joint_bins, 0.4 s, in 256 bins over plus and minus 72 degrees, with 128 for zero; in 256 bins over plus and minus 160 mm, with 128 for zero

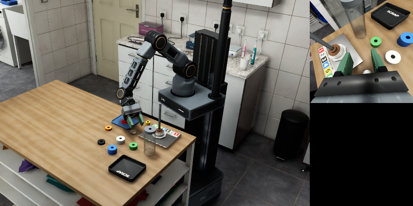R joints 1 41 108 81 60 37, 527 150 85, 17 85 -50, 98 -20 -1, 49. Torso joints 551. Base. Camera 1338 1299 1001, -55 -68 -49, -79 62 3

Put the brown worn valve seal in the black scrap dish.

121 117 152 135 127 113 120 128 128 128 128
